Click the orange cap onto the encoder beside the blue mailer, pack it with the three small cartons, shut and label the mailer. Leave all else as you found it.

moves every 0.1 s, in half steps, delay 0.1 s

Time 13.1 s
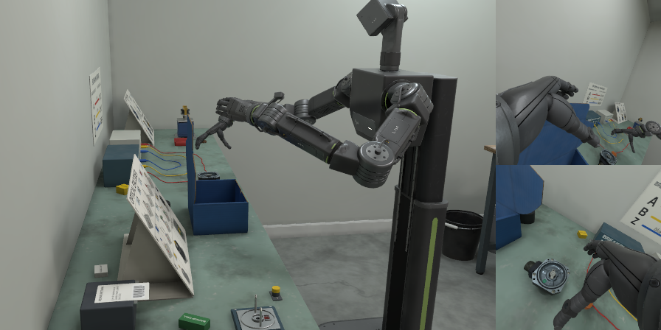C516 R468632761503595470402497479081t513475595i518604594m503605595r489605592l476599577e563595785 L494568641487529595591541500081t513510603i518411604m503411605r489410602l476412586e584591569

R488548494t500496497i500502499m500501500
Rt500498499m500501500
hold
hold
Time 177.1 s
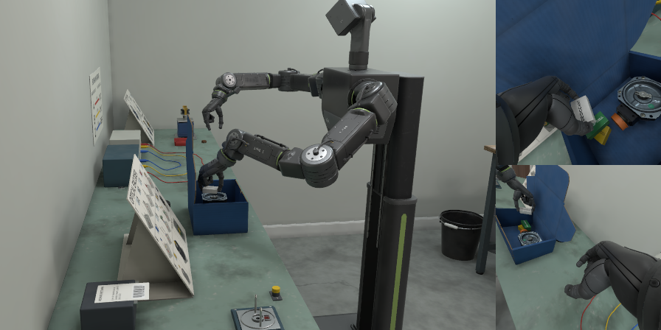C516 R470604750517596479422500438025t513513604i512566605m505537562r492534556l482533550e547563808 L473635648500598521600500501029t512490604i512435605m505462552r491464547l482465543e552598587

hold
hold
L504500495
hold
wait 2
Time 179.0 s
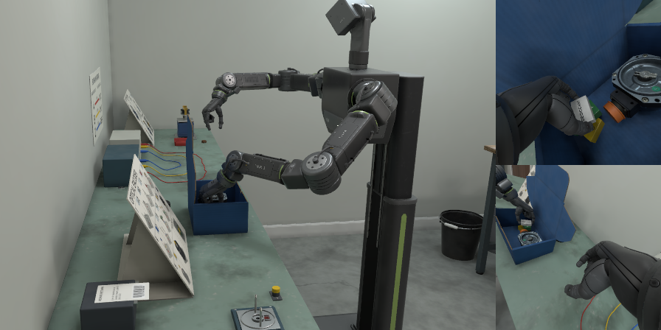C516 R470604750517596478422500438025t513513604i512566605m505537562r492534556l482533550e547563808 L473653649500598521600500501029t512490604i512435605m505462552r491464547l482465543e555604591

hold
Lt501490499i501510499
Lt500497500i500503500
Lt500501500i500499500
Lt500501500i500499500
Lt500502500i500498500
Lt500502500i500498500
Lt500506500i500494500m500500502r500501501l500500501
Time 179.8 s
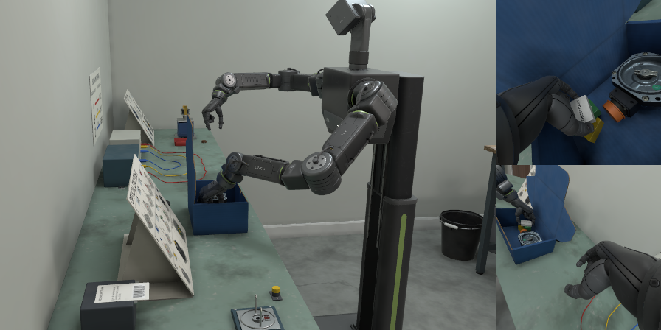C516 R470604750517596478422500438025t513513604i512566605m505537562r492534556l482533550e547563808 L473653649500598521600500501033t513493604i512432605m505462552r491464547l482465543e555604591

Lt500504500m500501505r500501504l501502502
Lt500501500r500501503l500502504
Lm500500505r500501506l500501503
L502496499m500500505l500500502
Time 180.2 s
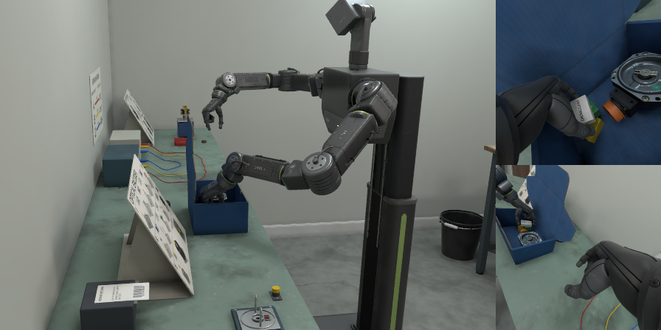C516 R470604750517596478422500438025t513513604i512566605m505537562r492534556l482533550e547563808 L473653649500598521600500501039t513496605i512427605m505463557r491465551l482467546e555604591

L503484498l501500501
L502468496m500501503r500500502l501500501
L504444495l500500501
L503424493m500500501l500500501
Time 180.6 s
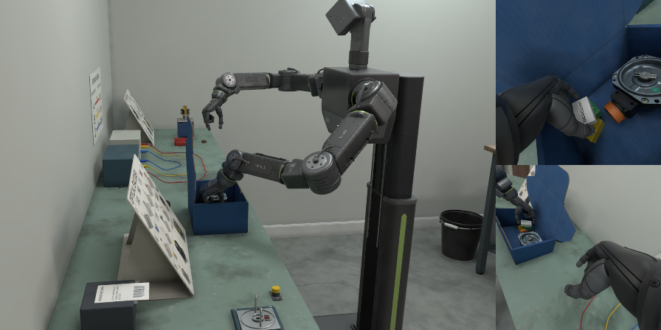C516 R470604750517596478422500438025t513513604i512566605m505537562r492534556l482533550e547563808 L473651649500598521600500501038t513495605i512427605m505463562r492466555l482467547e554604591

L503414493l500500501
L503420493l500500501
L501442494l500500501
Ll500500502
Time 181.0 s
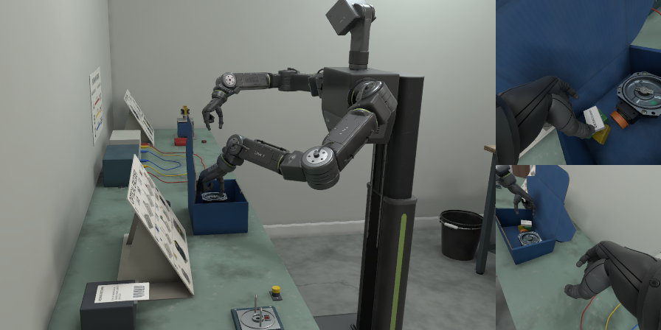C516 R470604750517596478422500438025t513513604i512566605m505537562r492534556l482533550e547563808 L473638648500598521600500501038t513495605i512426605m505463562r492466555l482467549e553599588

hold
hold
hold
hold
R501498487499510491500t500494500i500505500 L518490519503494500500t500495500i500505500
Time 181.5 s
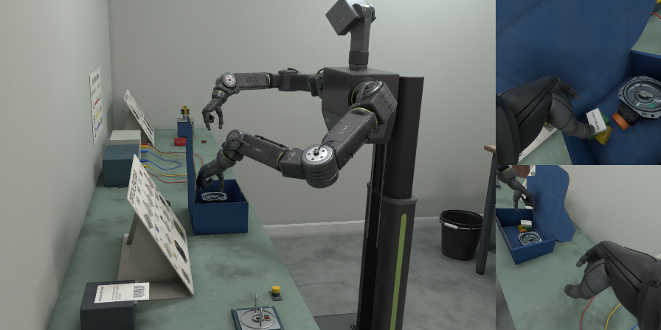C516 R470604750517596478422500438025t513513604i512566605m505537562r492534556l482533550e547563808 L473635648500598521600500501038t513495605i512426605m505463562r492466555l482467550e553598588

R498496477497522478500t500493500i500506500 L533480543506490501500t500489500i500510500
R496496463494534467500 L550470568511482502500t501489500i501511500m500500499r500500499l501500499e494514519
R496496456493542459500 L559466585512478504500t500501500i500501500m499500500r500500501l501500500e484508523
R495498450492548454500i500501500 L568472594514476502500t500499500i500502500r500500501e474496523
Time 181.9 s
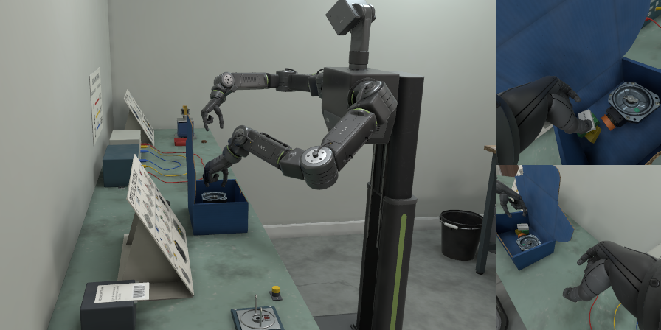C516 R470604746525593474415509448034t512507604i512571605m505537562r492534556l482533550e545563806 L478632655498597524600501507023t513486605i513436605m505463562r492466555l482467550e552599589

R495498450493550451500 L571486599514476502500t500492499i501511498r500500499e463484528
R495498450493550451500 L571506599516476501500t502473493i503528492m501500498r500500498l500500498e458482534
R496496449493550451500 L570522597516476501500t500499500i500499500m501500500r500500499l499500500e455482541
R496496449491550452500 L563530587513478501500i499490502r500500501l500500501e449472545
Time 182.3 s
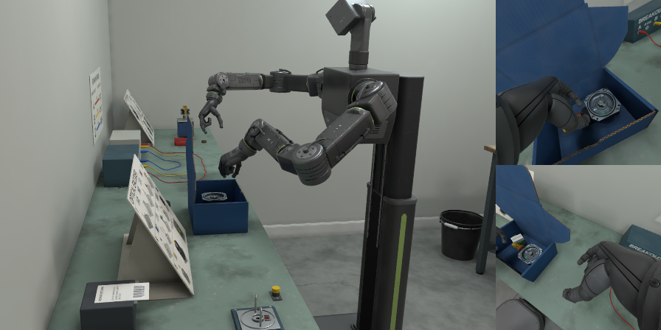C516 R469604738541582461409531471035t512507604i512572605m505537562r492534556l482533550e538564802 L488631672492595531598501521002t514473602i514453602m505463561r492466554l482467549e548598593

R496496449491550452500 L556528573511482502500l500500501e443454544
R496498449491550452500 L538518547507488500500e454456532
R497498451493550451500 L520510522e473470517
R496498449493550451500 Le489486508
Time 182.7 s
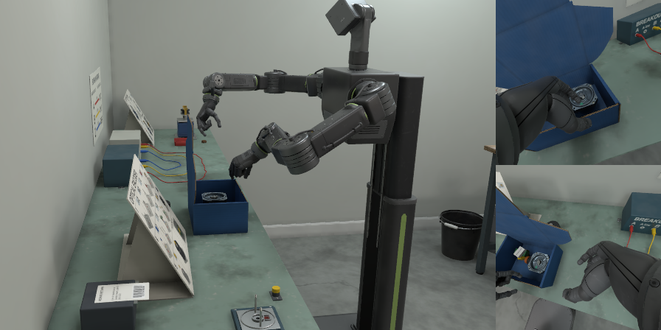C516 R468603730548568444416555494035t513507604i512572605m505537562r492534556l482533550e532564798 L496635683488593535595501531021t513484605i513437605m506463562r492466556l482467550e539593600

R495496450493550451500
R491496452493550451500
R484494460493550451500e467492467
R478492462491550452500e466484465
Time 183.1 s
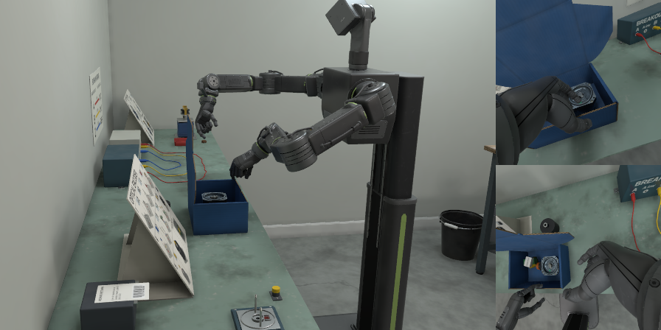C516 R467602721547552428436576513035t513507604i512572605m505537562r492534556l482533550e526565793 L497635684489593535595500531022t513485605i513437605m506463562r492466556l482467550e538591601

R473488465491550452500
R469488466491550452500e465484461
R469488466493550451500e467484460
R469488466493550451500
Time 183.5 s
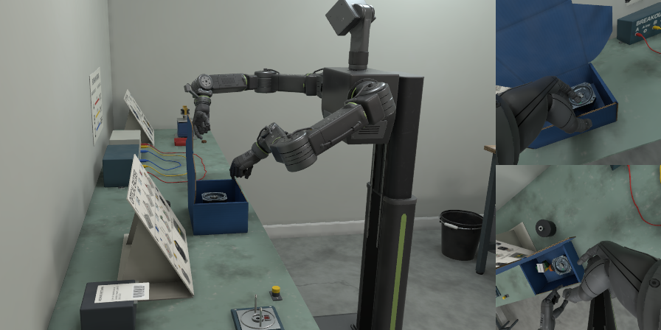C516 R462600715537536414464591523035t513507604i512572605m505537562r492534556l482533550e521563787 L497635684489593535595500531022t513485605i513437605m506463562r492466556l482467550e538591601

R469488466494552453500
R472488466494552453500
R472488466491550452500
R470488465491550452500
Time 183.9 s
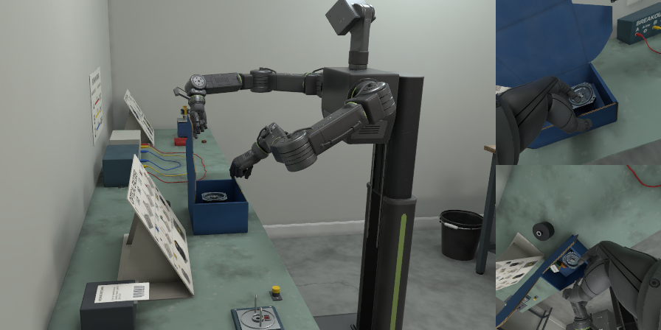C516 R455598710518525405497597525035t513507604i512572605m505537562r492534556l482533550e517561782 L497635684489593535595500531022t513485605i513437605m506463562r492466556l482467550e538591601

R470488465491548452500
R474488467492544457500
R479490470494538463500
R489492481496526476500
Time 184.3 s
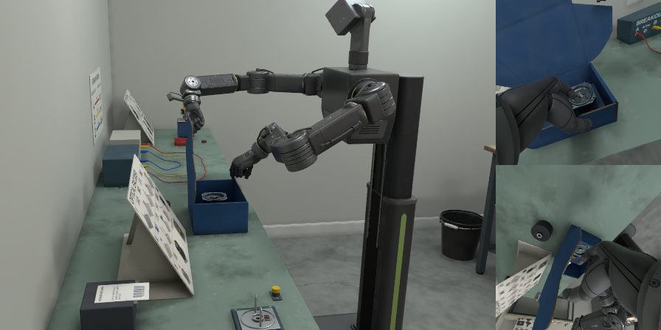C516 R450596704498518402528594517035t513507604i512572605m505537562r492534556l482533550e513562776 L497635684489593535595500531022t513485605i513437605m506463562r492466556l482467550e538591601

R495494489
hold
hold
hold
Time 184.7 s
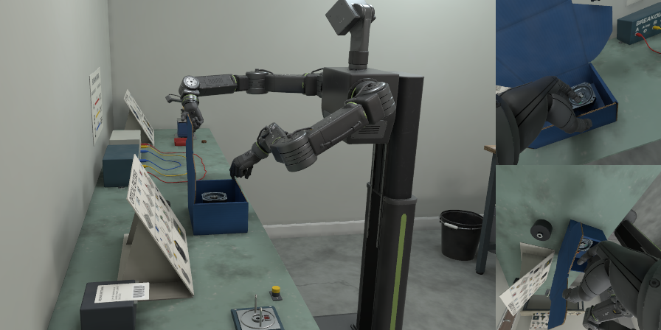C516 R448596703491517402537592513035t513507604i512572605m505537562r492534556l482533550e512562774 L497635684489593535595500531022t513485605i513437605m506463562r492466556l482467550e538591601

hold
hold
hold
R506498498
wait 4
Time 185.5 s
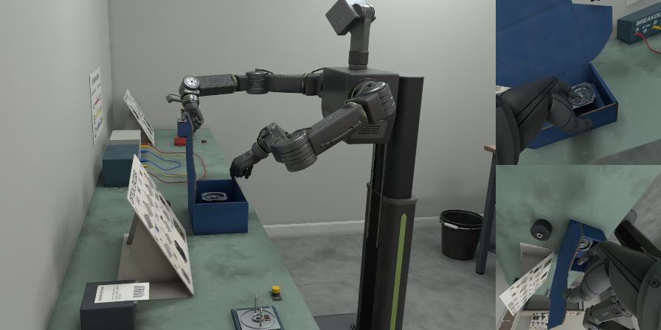C516 R448596702491517402537592513035t513507604i512572605m505537562r492534556l482533550e513562775 L497635684489593535595500531022t513485605i513437605m506463562r492466556l482467550e538591601

R506498484 L503510500e497498502
R510498466 L503522500e496496505
R515498451500500503500 L501534502e493494507
R516498443 L500540500e496500508
R517498444500500503500 L503540500e500508507
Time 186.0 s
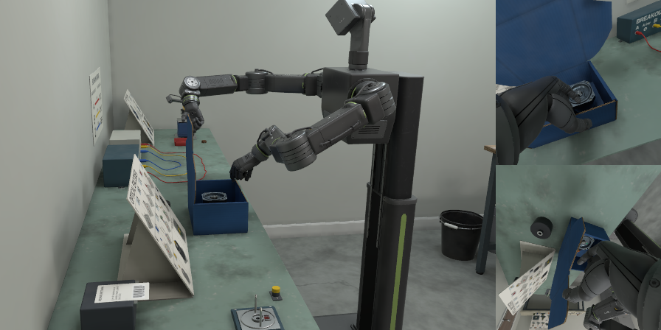C516 R449596699491517402536592513035t513507604i512572605m505537562r492534556l482533550e512562774 L497638684489593535595500531022t513485605i513437605m506463562r492466556l482467550e538590601

R515498448500500503500 L507534500e503512505
R514498456499500506500 L510524500
R512500465498498511500 L513514501
R513500476496496522500e501502504
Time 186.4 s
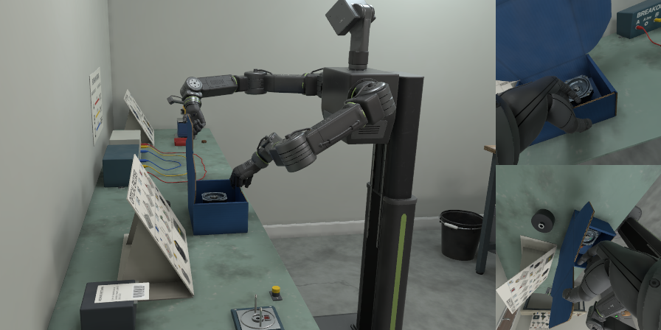C516 R451596690491516402535593512035t513507604i512572605m505537562r492534556l482533550e511562771 L497644684489593535595500531022t513485605i513437605m506463562r492466556l482467550e538592602

R512502486493494532500e508500519
R514502495491492540500e516504530 L504500499
R514504500490490546500
R514504502490488548500
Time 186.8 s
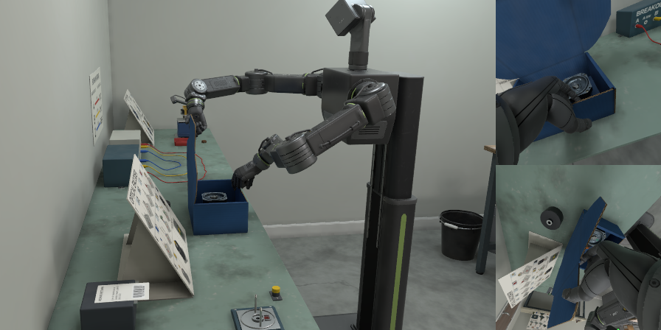C516 R453596687492512401520597510036t513506604i512572605m505537562r492534556l482533550e512562774 L498645684489593535595500531022t513485605i513437605m506463562r492466556l482467550e538593602

R514506502490488548500
R513506501492490547500t498501501
R513508501493490549500i502501500
R513510501493490549500t495503500
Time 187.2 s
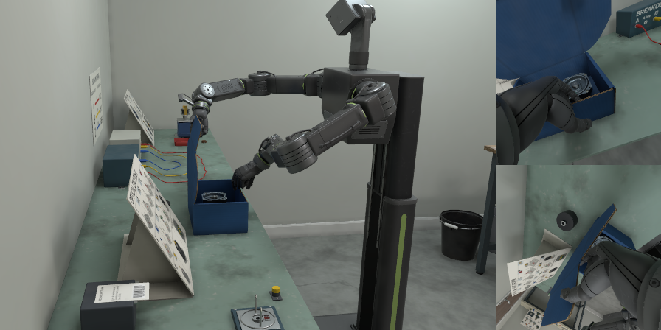C516 R455597688496505400493600505037t516505604i511571605m505537562r492534556l482533550e516565780 L498645684489593535595500531022t513485605i513437605m506463562r492466556l482467550e538593602

R513512501492492552500i503502500
R513516501492492552500t495505500i502497500r500500499
R513520501492494552500t496511500i502491500m500500498r500500498l500500498
R513526501492494552500t496512500m500500497r500500497
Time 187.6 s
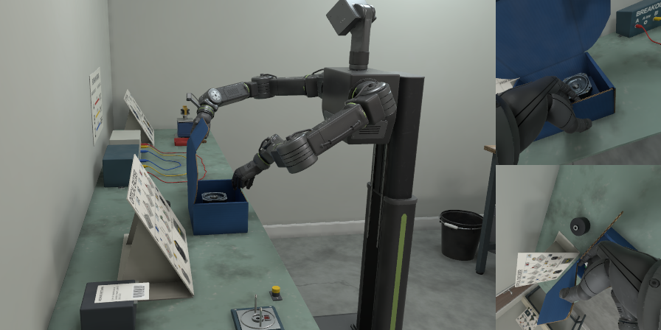C516 R457598688500501400467594501036t517505605i511569605m505537562r492534556l482533550e519568784 L498645684489593535595500531022t513485605i513437605m506463562r492466556l482467550e538593602

R513532501494494551500t496510500i501498500
R513538501493496546500t496506499i501503500m500500497r500500497l500500498
R512540499496496539500t495503499i500506500
R509530499497498527500t495502500i500506500m500500498l500500498
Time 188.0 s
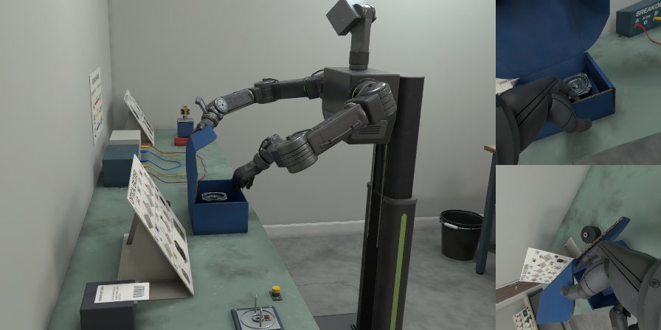C516 R459602689504498400442582496029t517508605i513562605m505537559r492533553l482533548e522573787 L498645685489593535595500531022t513485605i513437605m506463562r492466556l482467550e538593602

R504520499t495504500i500498500r500501499
Rm500500501r500501500l501500500
Rt495504500i500498500m500500502r500501501l500500501
Rr500500502l500500502
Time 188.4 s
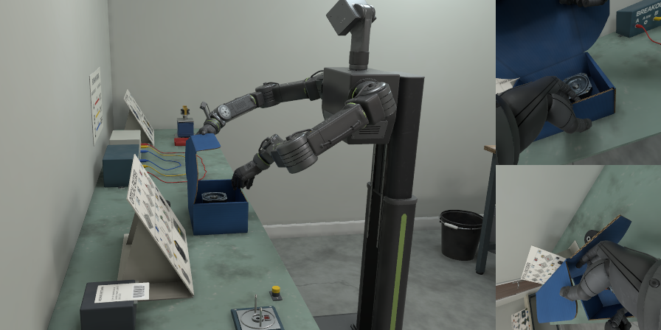C516 R460605689505497400433574494030t517507604i513562605m505537557r492534551l482533546e524577788 L498645684489593535595500531022t513485605i513437605m506463562r492466556l482467550e538593602

Ri500501500m500500502
R503508498499500496500t495504500i500502500
R506518498500502486500t495501500i500507500m500500502r500500501l500500501
R508532497501504473500t495498500i500512500m500500502r500500502l500500501
R509544499501506463500t495498500i500513500m500500502l500500501e490496490
